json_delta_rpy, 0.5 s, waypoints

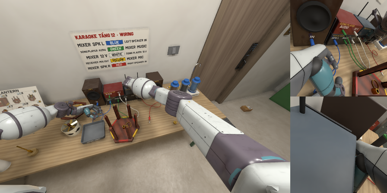R 809 40 41, 4 8 -100, 22 -97 -7, 0, tips 22 43 132, 28 70 135, 9 56 78. L 570 367 78, -27 -80 -54, -93 9 35, 15, tips 24 -33 133, 26 -83 135, 9 -54 93. Base. Head 0 45. Camera 117 -1 744, 71 0 -70, 0 -100 0

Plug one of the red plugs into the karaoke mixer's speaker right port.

{"right": {"position": {"x": 9.5, "y": 3.2, "z": 0.0}, "rotation": {"roll": 0.0, "pitch": -0.3, "yaw": 0.7}, "thumb": {"thumb_x": 4.4, "thumb_y": 13.8, "thumb_z": -6.8}, "index": {"index_x": 2.3, "index_y": -14.0, "index_z": -8.1}, "middle": {"middle_x": 0.0, "middle_y": 0.0, "middle_z": -0.1}}, "left": {"position": {"x": 1.9, "y": 0.2, "z": -1.7}, "rotation": {"roll": 0.0, "pitch": 0.2, "yaw": 0.0}, "thumb": {"thumb_x": 0.0, "thumb_y": -0.2, "thumb_z": 0.0}, "index": {"index_x": 0.7, "index_y": -0.3, "index_z": 0.5}, "middle": {"middle_x": 0.0, "middle_y": 0.0, "middle_z": 0.1}}, "base": {"forward": 0.2, "left": 0.1, "turn_left": 0.0}, "head": {"pan": -0.1, "tilt": 0.0}}
